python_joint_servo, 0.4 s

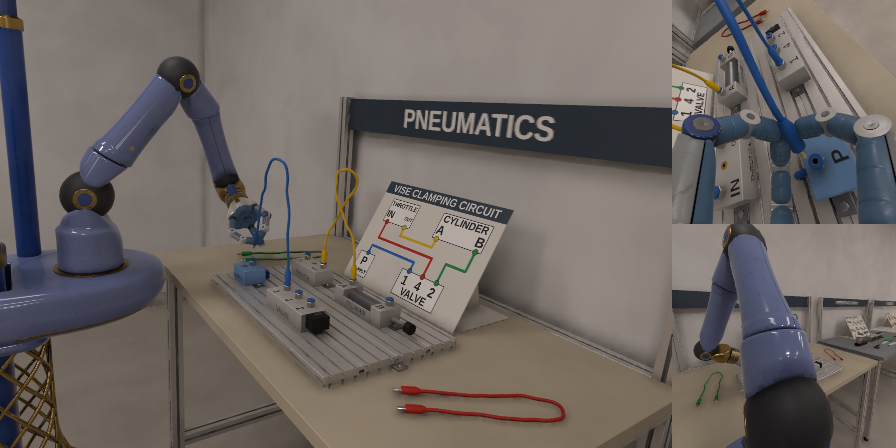R joints 13 31 29 125 -74 84 -52, 419 -145 129, 0 -89 -46, -48 40 -78, 9, tips 0 -11 130, 14 10 133, -8 1 129. Torso joints 527. Base. Camera -78 -1221 461, 54 81 -23, 84 -55 6
arm.servo_j([0.230, 0.546, 0.515, 2.190, -1.295, 1.460, -0.901])
arm.gripper.move(0.009)
arm.move_thumb(0.000, -0.011, 0.130)
arm.move_index(0.014, 0.010, 0.133)
arm.move_middle(-0.008, 0.001, 0.129)
torso.move(0.527)
base.move(0.000, 0.000, 0.000)

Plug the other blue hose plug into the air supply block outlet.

arm.servo_j([0.226, 0.566, 0.507, 2.191, -1.301, 1.461, -0.903])
arm.gripper.move(0.000)
arm.move_thumb(0.000, -0.005, 0.126)
arm.move_index(0.000, 0.000, 0.123)
arm.move_middle(0.001, 0.000, 0.123)
